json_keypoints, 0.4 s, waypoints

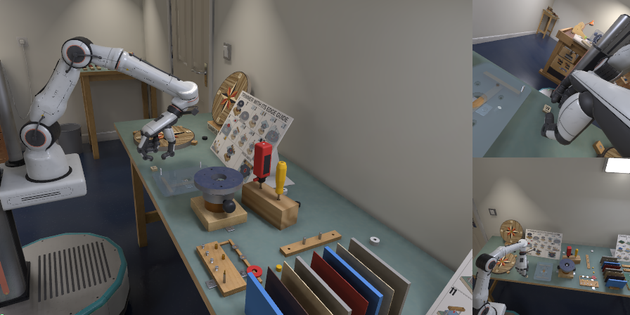R 448 -238 859, -7 -13 -99, -100 -4 8, 16, tips 24 41 154, 24 94 156, 9 62 105, -14 57 93, -31 55 84. Base. Camera 140 -1449 1434, 44 80 -41, 89 -46 4
{"arm": {"points": [457.2, -222.2, 977.7, 466.1, -237.2, 857.7, 430.7, -238.6, 860.5], "thumb": [24.0, 41.1, 154.4], "index": [24.1, 93.7, 156.4], "middle": [9.2, 62.3, 105.0], "ring": [-13.8, 57.0, 93.4], "little": [-30.5, 55.1, 84.2]}, "base": [0.0, 0.0, 0.000]}

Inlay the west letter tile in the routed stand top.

{"arm": {"points": [455.5, -228.4, 965.3, 463.1, -245.1, 845.4, 427.8, -246.1, 848.5], "thumb": [24.1, 40.9, 154.4], "index": [23.7, 93.7, 156.3], "middle": [9.2, 62.3, 105.1], "ring": [-13.8, 56.9, 93.6], "little": [-30.3, 55.1, 84.2]}, "base": [0.1, -0.1, 0.000]}
